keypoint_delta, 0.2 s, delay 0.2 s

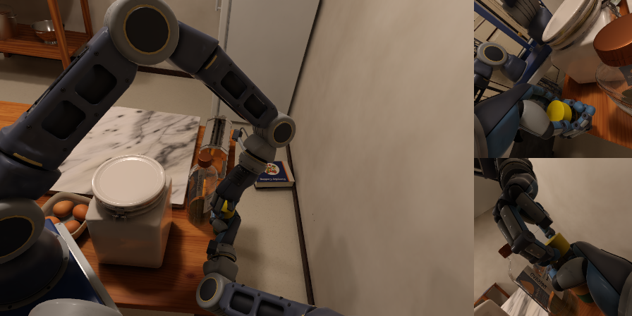R 25 604 509, -59 -8 80, 81 -1 59, 0, tips 18 46 89, 18 55 106, 4 30 85, -9 35 89. L 51 570 476, 0 100 -1, 66 0 75, 34, tips 13 -16 104, 20 -62 105, 4 -62 105, -9 -36 47. Camera 1487, 9 66 75, 99 -13 0

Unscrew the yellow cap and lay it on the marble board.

R499500503500499500500500500t503520479i499492498m501492486r501498499 L500500501485500492512500508t503464486i498520494m501518493r500500500
